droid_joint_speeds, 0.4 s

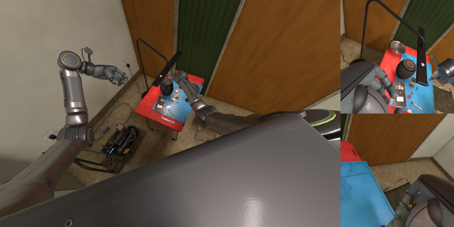R joints 32 10 67 -26 -108 102, 653 -403 62, 0 0 -100, -26 -97 0, 0, tips 21 43 128, 22 65 131, 8 54 74, -12 52 66, -26 50 60. L joints 45 10 85 58 -103 35, 662 51 341, -54 -60 -59, -84 38 38, 10, tips 21 -36 128, 21 -76 130, 7 -52 88, -12 -48 79, -25 -47 71. Torso joints 531. Camera 120 -23 804, 49 -18 -85, -33 -94 0

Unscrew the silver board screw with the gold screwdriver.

[0.00, 0.00, -0.03, 0.00, 0.03, 0.01, 1.00, 0.000, 0.000, 0.000, 0.000, 0.000, 0.000, 0.000, 0.000, 0.000, 0.000, 0.000, 0.000, 0.000, 0.000, 0.000, 0.00, 0.00, 0.00, 0.00, 0.00, 0.00, 0.91, 0.000, 0.000, 0.000, 0.000, 0.000, 0.000, 0.000, 0.000, 0.000, 0.000, 0.000, 0.000, 0.000, 0.000, 0.000, 0.000]
